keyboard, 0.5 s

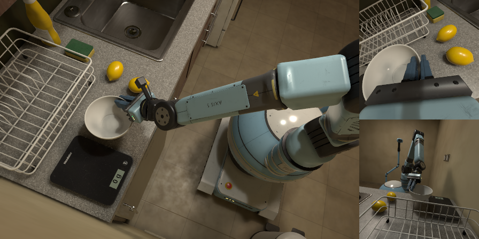R -110 723 377, -72 55 43, 57 11 82, 13. Camera 1734, 10 91 41, 99 -11 0

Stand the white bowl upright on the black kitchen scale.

> a69 r6 s96 q17 l1 x13
